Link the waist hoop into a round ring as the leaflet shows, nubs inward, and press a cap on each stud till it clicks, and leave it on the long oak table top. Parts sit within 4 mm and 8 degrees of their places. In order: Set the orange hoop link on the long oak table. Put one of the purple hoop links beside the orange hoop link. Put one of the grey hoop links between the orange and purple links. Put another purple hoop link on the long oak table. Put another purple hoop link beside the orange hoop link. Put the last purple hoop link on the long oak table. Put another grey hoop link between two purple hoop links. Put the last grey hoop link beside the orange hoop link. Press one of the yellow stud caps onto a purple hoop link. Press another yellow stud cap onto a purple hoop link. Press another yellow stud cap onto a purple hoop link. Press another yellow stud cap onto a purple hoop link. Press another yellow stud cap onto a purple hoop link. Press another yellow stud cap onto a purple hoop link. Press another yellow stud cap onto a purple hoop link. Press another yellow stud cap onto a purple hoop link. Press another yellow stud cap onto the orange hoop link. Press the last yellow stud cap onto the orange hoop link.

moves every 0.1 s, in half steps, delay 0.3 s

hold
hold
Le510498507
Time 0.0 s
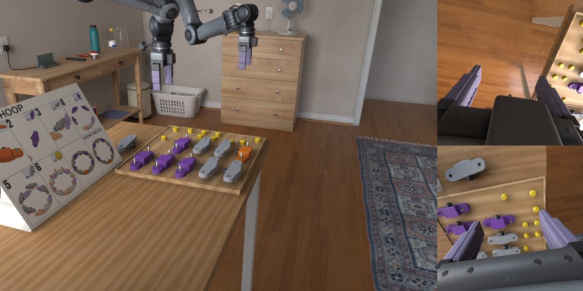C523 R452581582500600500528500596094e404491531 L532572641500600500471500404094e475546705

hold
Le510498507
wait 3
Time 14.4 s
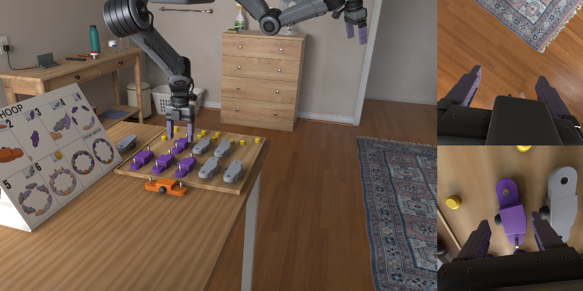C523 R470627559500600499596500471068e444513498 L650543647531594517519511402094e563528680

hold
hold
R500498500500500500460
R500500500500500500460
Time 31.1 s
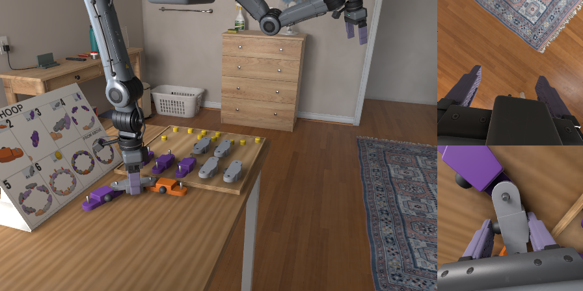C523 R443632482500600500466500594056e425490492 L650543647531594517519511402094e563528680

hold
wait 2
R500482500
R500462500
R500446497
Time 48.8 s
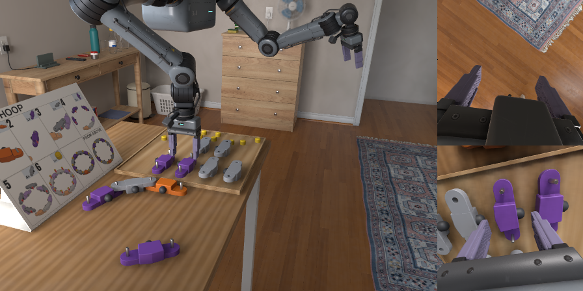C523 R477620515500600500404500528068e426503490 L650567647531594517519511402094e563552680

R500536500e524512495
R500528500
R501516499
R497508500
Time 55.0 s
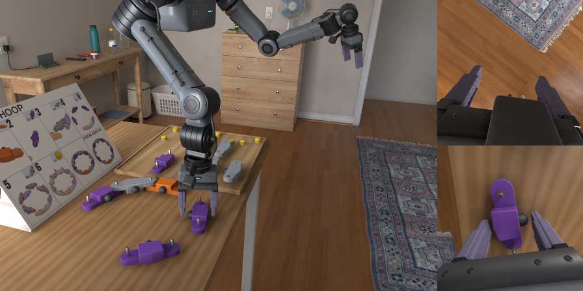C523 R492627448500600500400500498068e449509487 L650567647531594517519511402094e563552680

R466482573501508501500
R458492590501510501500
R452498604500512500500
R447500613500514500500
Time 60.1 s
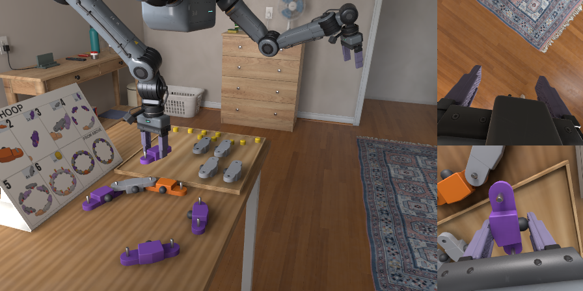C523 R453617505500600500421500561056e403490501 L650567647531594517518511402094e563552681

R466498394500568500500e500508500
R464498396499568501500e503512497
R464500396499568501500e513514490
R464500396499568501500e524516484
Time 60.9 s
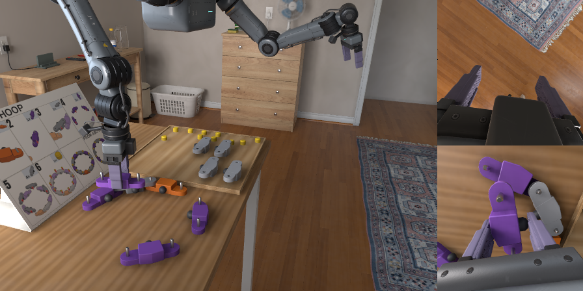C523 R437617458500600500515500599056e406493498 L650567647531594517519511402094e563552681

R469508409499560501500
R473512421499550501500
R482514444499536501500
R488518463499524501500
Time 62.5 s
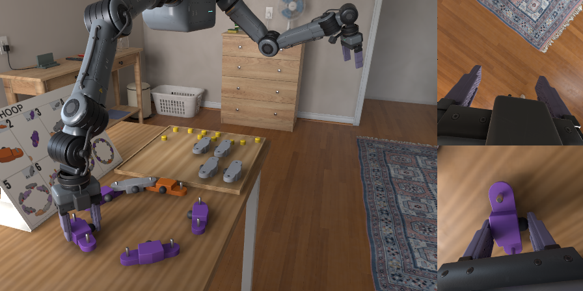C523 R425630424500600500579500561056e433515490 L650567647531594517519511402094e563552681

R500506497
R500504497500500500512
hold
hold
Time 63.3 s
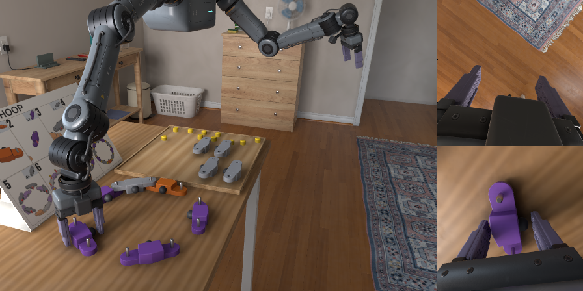C523 R425633424500600500579500561068e435518491 L650567647531594517519511402094e563552681

R500462500
R497444497
R500440503
R509452522503490500500
R521470545503478500500
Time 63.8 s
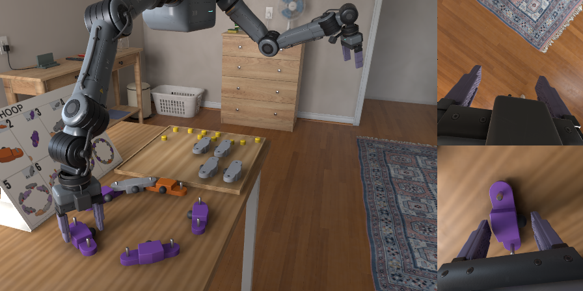C523 R425629424500600499579500561068e433513490 L650567647531594517519511402094e563552681

R534484569501468501500
R542490586500458500500
R550494598501452499500
R553498607503448500500
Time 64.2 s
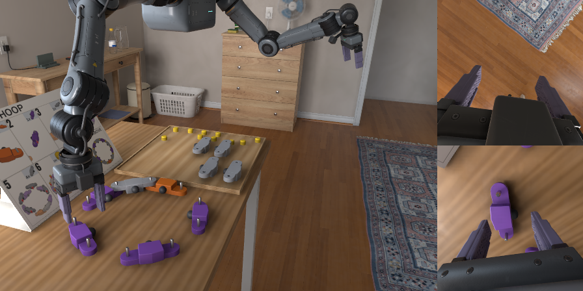C523 R427618429500600500574500567068e423502491 L650567647531594517518511402094e563552681

R553502609500448500500e459486522
R553502609500448500500e466492518
R553500609503448500500
R554500608503448500500
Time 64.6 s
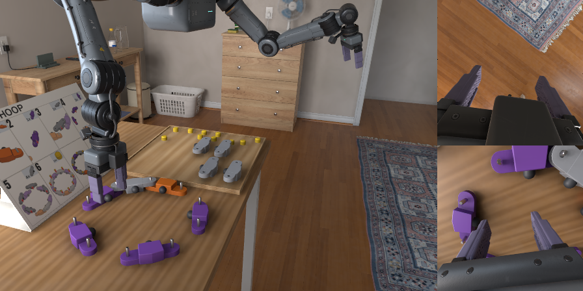C523 R440616453500600500541500591068e408494497 L650567647531594517519511402094e563552681

R554500608501446499500
R553500609501448499500
R551502608501448499500
R554502608500448500500
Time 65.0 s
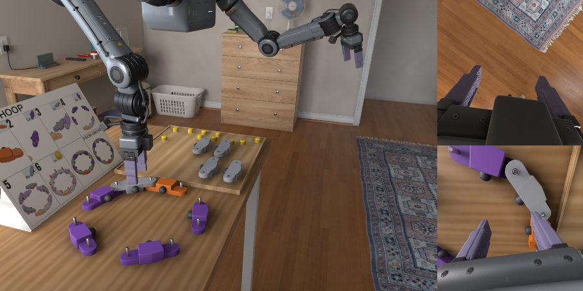C523 R451616477499600500501500600068e405492499 L650567647531594517519511402094e563552681

R553500609500448500500
R551500608501448501500
R551500608501448501500
R554500608501448499500
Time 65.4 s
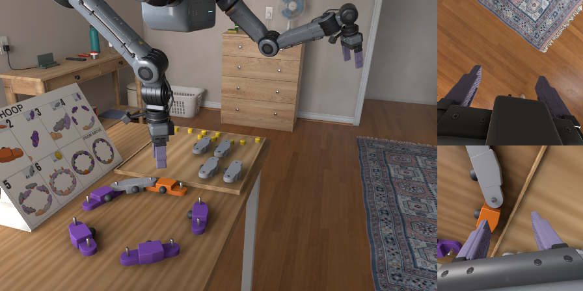C523 R462617498500600499466500594068e409494497 L650567647531594517519511402094e563552681

R554500608501448499500e596542473
R553500607500448500500e617548477
R550500595500452500500
R541504590501458501500
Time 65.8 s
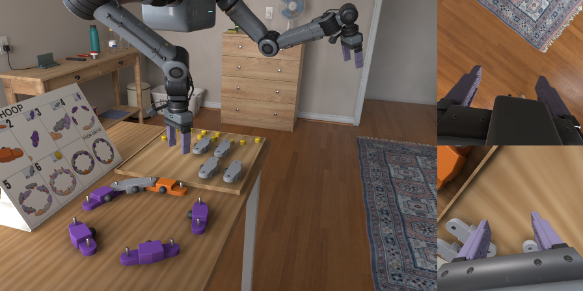C523 R475617526500600500428500569068e429504489 L650567647531594517519511402094e563552681

R534510572500466500500
R526516553500474500500
R516516535500482500500
R509512522500488500500
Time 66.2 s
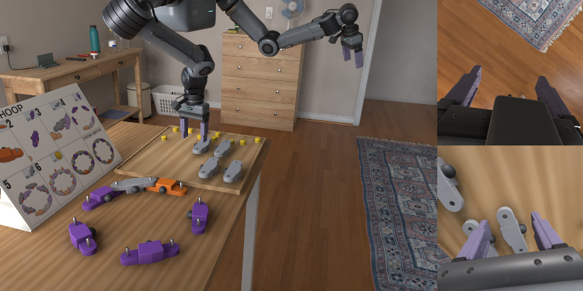C523 R485617547500600500408500540068e455514488 L650567647531594517519511402094e563552681

R504506510
hold
hold
hold
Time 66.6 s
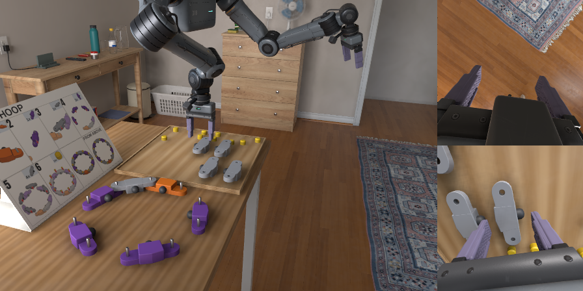C523 R489620554500600500404500528068e463519491 L650567647531594517519511402094e563552681

R500514500e504500499
R501530499
R501536499
R499536501
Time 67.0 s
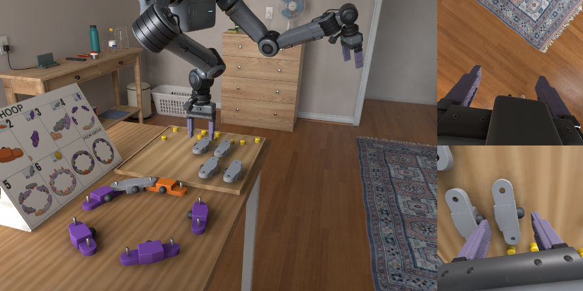C523 R489621554500600500404500528068e463519491 L650567647531594517519511402094e563552681

R497530500
R500522500
hold
R500502500
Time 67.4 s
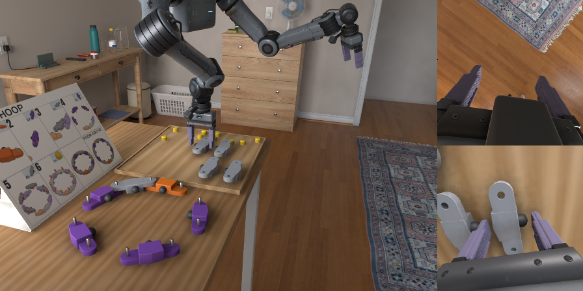C523 R489628554500600500404500528068e464522492 L650567647531594517519511402094e563552681

hold
R499500499500500500460
R500500500500500500460
R500500500500500500460
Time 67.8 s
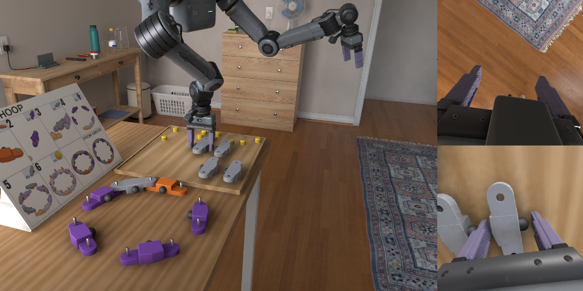C523 R489630554500600500404500528068e464523492 L650567647531594517519511402094e563552681

hold
R500500500500500500460
R500500500500500500490
R500500500500500500490
R500500500500500500490
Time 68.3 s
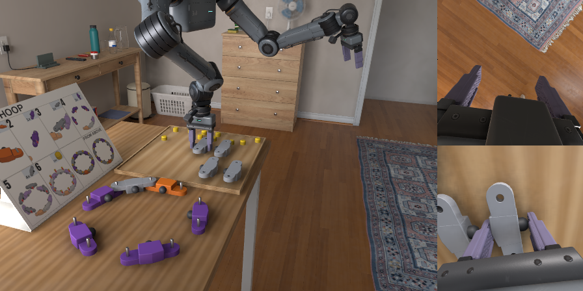C523 R489631553500600500404500528056e463523492 L650567647531594517519511402094e563552681

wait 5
R500484500
R500468500
R500454500
R500448497500502500500
R490458482500514500500
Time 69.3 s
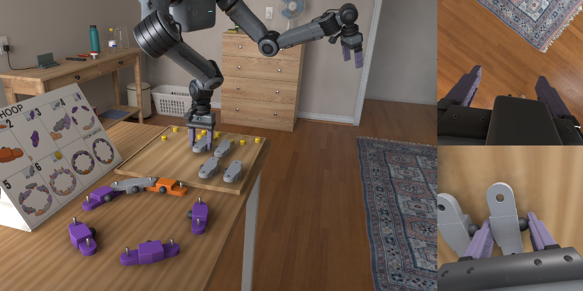C523 R489627553500600500404500528056e463522491 L650567647531594517519511402094e563552681

R475472462501528501500
R459482441500544500500
R451488424500556500500
R443494415500564500500
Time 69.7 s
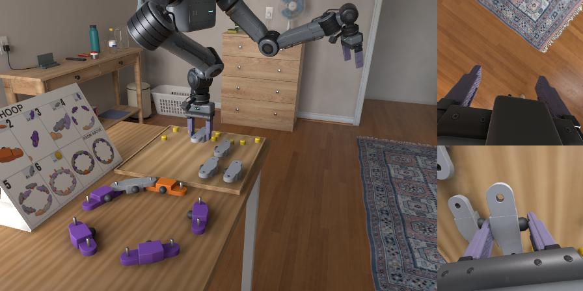C523 R487619551500600500407500536056e460517490 L650567647531594517519511402094e563552681

R441498409500568500500
R439500408500570500500
R440500406500570500500
R439500405500570500500
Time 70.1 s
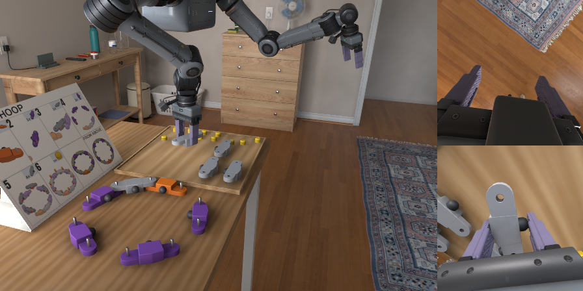C523 R476616534500600500431500573056e435507488 L650567647531594517518511402094e563552680

R438500406500570500500e427464535 Le500500500
R438500406497572500500e437476534
R440500406497572500500
R439498408500570500500
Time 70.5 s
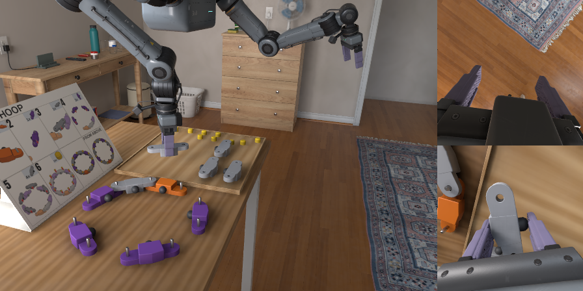C523 R462617513500600501479499598056e413495495 L650567647531594517518511402094e563552681

R439498405500570500500
R438500406500570500500
R438500406500570500500e483502512
R440498406499570501500e490508507
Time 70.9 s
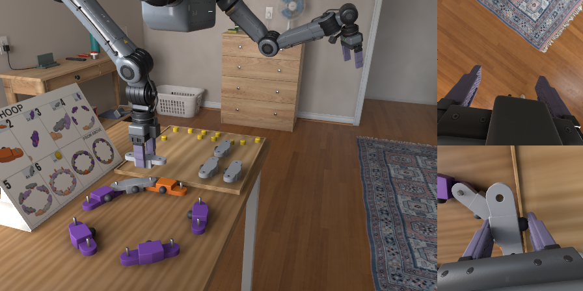C523 R448616492500600500534500594056e402490502 L650567647531594517518511402094e563552680

R440500406499570501500e501512499
R438500406499570501500
R439500408500568500500
R448506419499560499500
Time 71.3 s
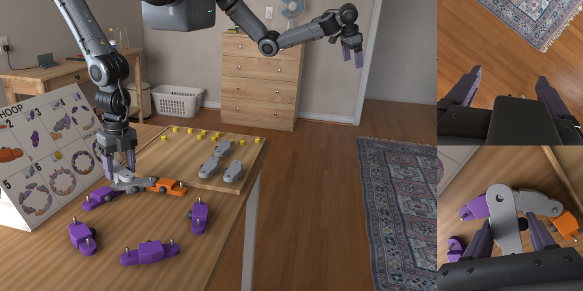C523 R434617471500600500578500563056e398490504 L650567647531594517519511402094e563552680

R456512433497552500500
R468516450499538501500
R480516466500524500500
R490522485
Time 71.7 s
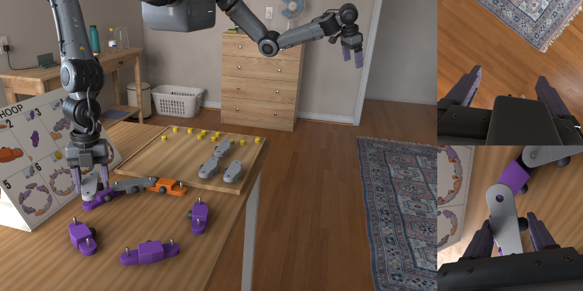C523 R422618452500600500598500518056e402493501 L650567647531594517518511402094e563552680

R496528496499502501500e528504483
R500524500
R501516501
hold
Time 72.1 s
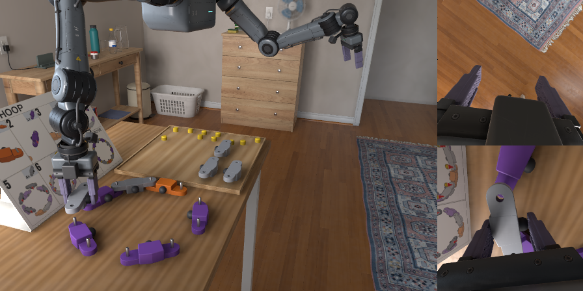C523 R418622446500600500600500502056e408496497 L650567647531594517519511402094e563552680

hold
hold
R500500500
hold
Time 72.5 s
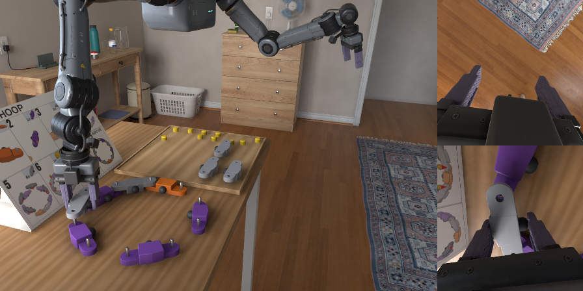C523 R418625446500600500600500502056e412497495 L650567647531594517519511402094e563552681

R500502500500502500500
R500504500
R501508499
R501510499
R500510500
R499510499
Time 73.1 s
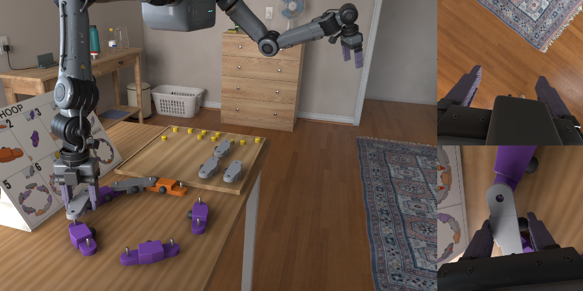C523 R418627446500600500600500501056e413498495 L650567647531594517519511402094e563552681

R499510499
R500510500
R500510500
R500510500
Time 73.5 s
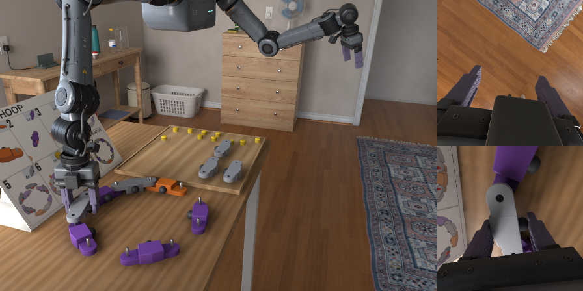C523 R418629446500600500600500501056e415499494 L650567647531594517519511402094e563552681

R500510500
R500510500
R500510500501500499512
hold
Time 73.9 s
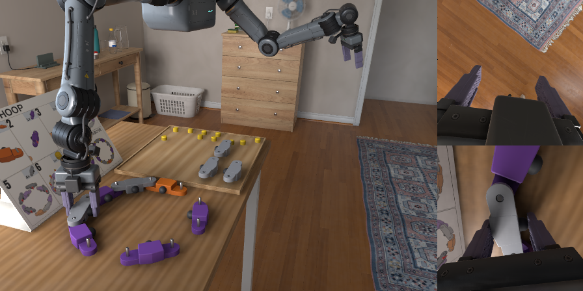C523 R418631446500600500600500501056e417500493 L650567647531594517519511402094e563552681

R500500500
hold
hold
hold
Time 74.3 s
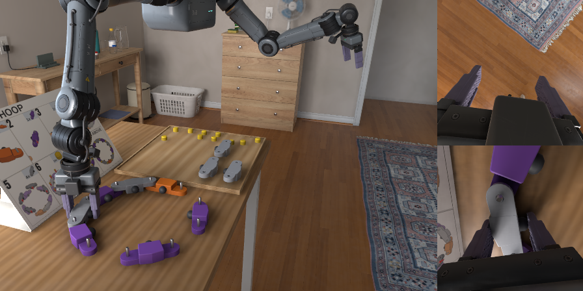C523 R418632446500600500600500501060e418501493 L650567647531594517519511402094e563552681

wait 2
R500482500
R500462500
R497446500
R501440504500498500500
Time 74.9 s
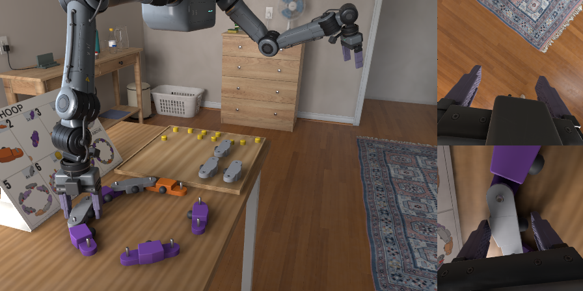C523 R418631446500600500600500501068e417500493 L650567647531594517519511402094e563552681

R516450518500486500500
R533468538501470501500
R552484559501454501500
R566492575500440500500
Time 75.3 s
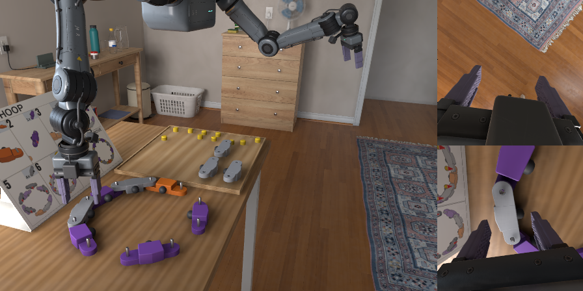C523 R418620447501600500600499503068e409495497 L650567647531594517518511402094e563552680

R575496586500432500500
R581498592501428499500
R584500595501424499500
R584500595500424500500
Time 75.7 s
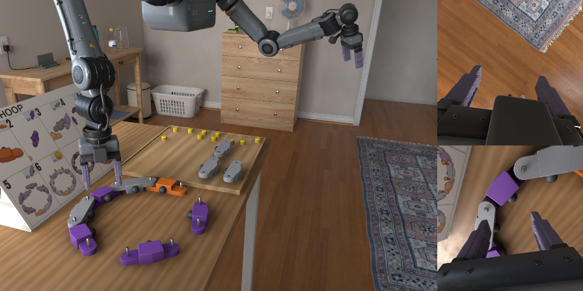C523 R431616461500600500591500541068e403490501 L650567647531594517519511402094e563552681

R582500593500426500500
R582502593501426501500
R584502595503426500500
R584500595501426499500
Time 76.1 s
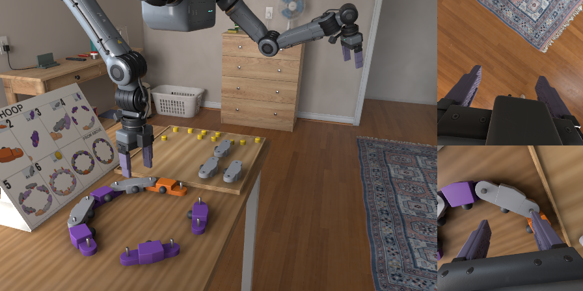C523 R452616484500600500547500588068e405489499 L650567647531594517519511402094e563552681

R581500595500424500500
R581500595500424500500
R584500595500426500500
R582500593500426500500
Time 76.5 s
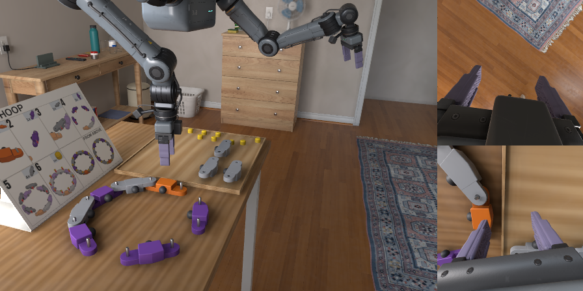C523 R468616503500600500498500600068e413494495 L650567647531594517519511402094e563552681

R584500595500426500500e613552481
R581500595500428500500e626550491
R576500585500432500500e623546502
R566502575500440500500e613538512
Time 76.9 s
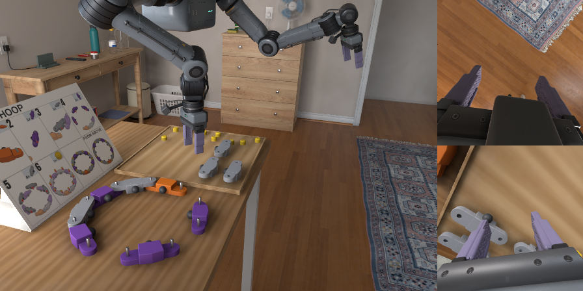C523 R486616524500600500443500582068e431505489 L650567647531594517519511402094e563552681

R555510561500452500500
R540516547500462500500
R525516532500474500500
R516512518500486500500
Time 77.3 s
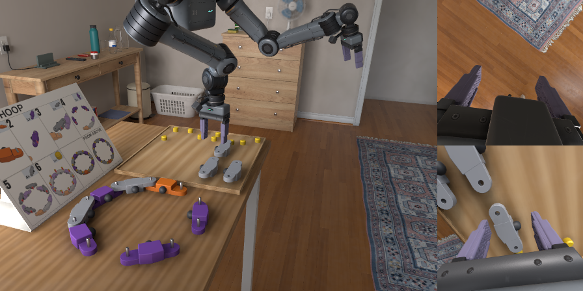C523 R502617542501600500411501545068e458515489 L650567647531594517519511402094e563552681

R507506507500494500500
hold
R500500500
hold
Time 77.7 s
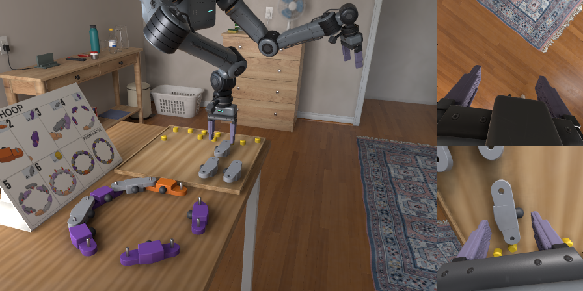C523 R508620548500600500404500528068e470520492 L650567647531594517519511402094e563552681

R500502500
R500514500
R501530499
R501538499
R500538500
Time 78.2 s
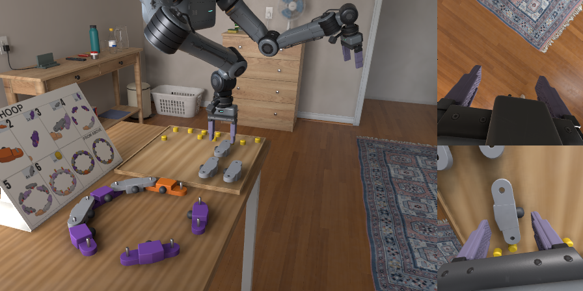C523 R508620548500600500404500529068e470520492 L650567647531594517519511402094e563552681

R500530500
R500522500
hold
hold
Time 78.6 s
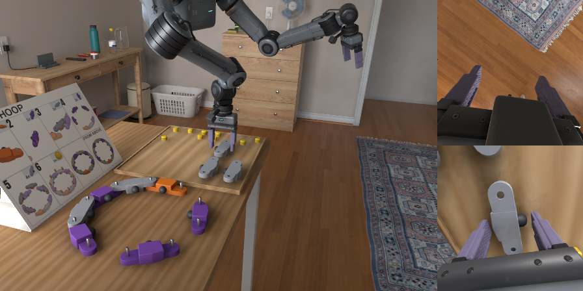C523 R508629548500600500404500529068e470524494 L650567647531594517519511402094e563552681

hold
R500500500500500500460
R500500500500500500460
R500500500500500500460
hold
R500500500500500500460
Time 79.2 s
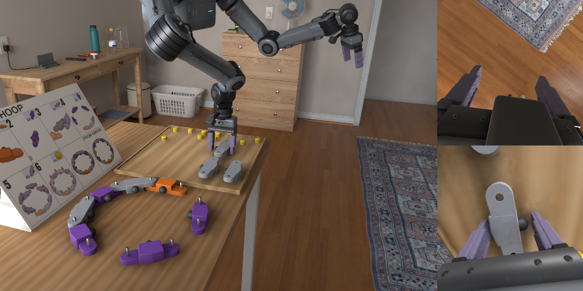C523 R508630548500600500404500528068e470525494 L650567647531594517519511402094e563552681

R500500500500500500490
R500500500500500500490
R500500500500500500490
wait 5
R500486500
R500468500
R501454499e504476493
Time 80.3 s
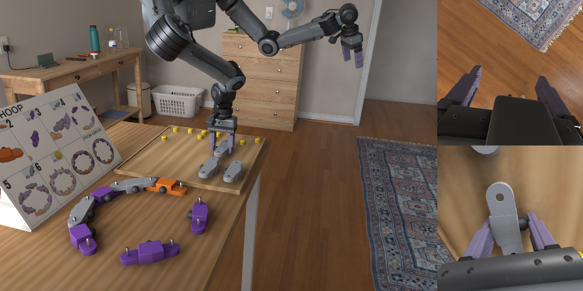C523 R508630548500600500404500528056e470525494 L650567647531594517519511402094e563552681

R499448496e500470489
R491454478501508501500
R479464455501516501500
R466476428500522500500
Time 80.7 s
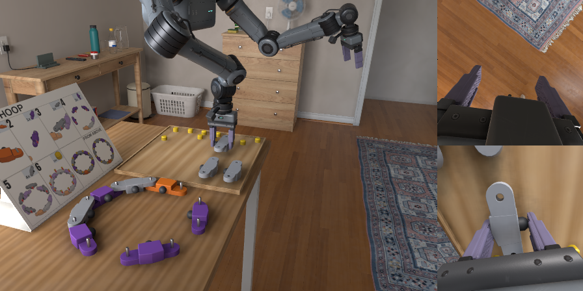C523 R508624548500600500404501528056e470522493 L650567647531594517518511402094e563552681

R456488407500530500500
R450496396500534500500
R447498388500536500500
R447496385500538500500
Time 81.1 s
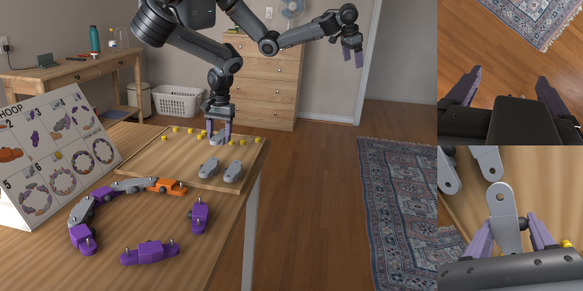C523 R504616538500600500408500539056e459514489 L650567647531594517518511402094e563552680

R449490383500538500500
R450486385499538499500
R449486386499538499500
R446484386499536501500
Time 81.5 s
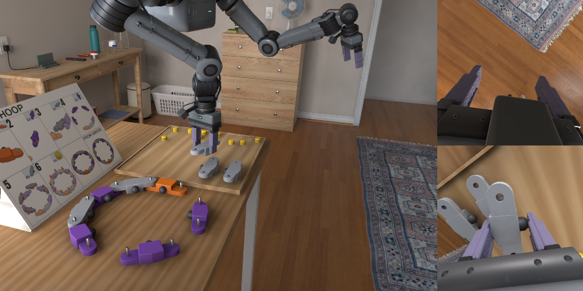C523 R492615514500600501422500563056e436505488 L650567647531594517518511402094e563552680

R447484385499536501500
R449484383500538500500
R447484385500538500500
R447484385499538501500
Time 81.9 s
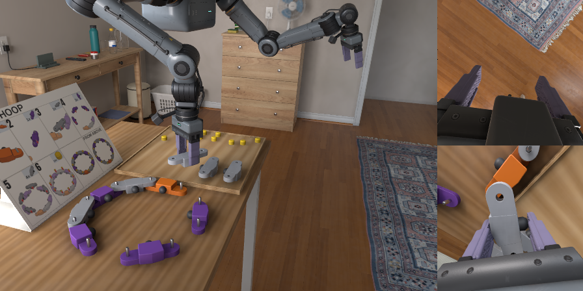C523 R480612489500600500443500582056e421498491 L650567647531594517518511402094e563552681

R449484386499538501500
R449484386500538500500
R447484385500538500500
R447484385497538500500
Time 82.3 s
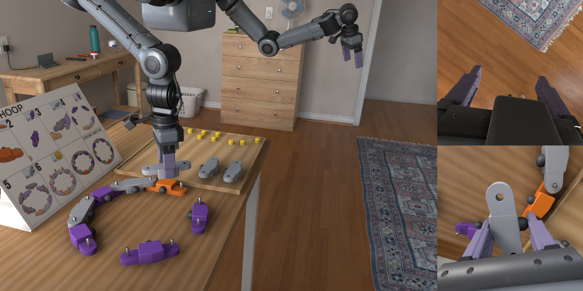C523 R468609463500600500470500595056e417495493 L650567647531594517518511402094e563552681

R450484388497536500500
R455486403499532501500e563526483
R462490419499526501500e578528483
R469492431499522501500e592536486
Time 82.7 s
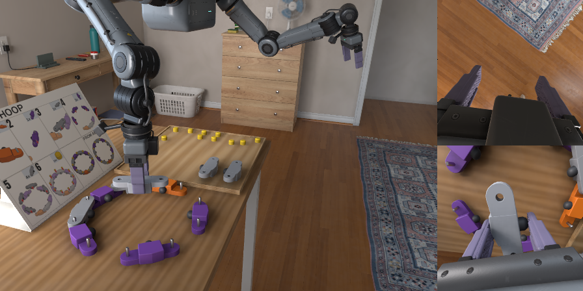C523 R457605437501600500499500600056e422498491 L650567647531594517519511402094e563552681

R474494444499520501500e600548491
R479492452499516501500e591550501
R487492462499510501500
R494494477
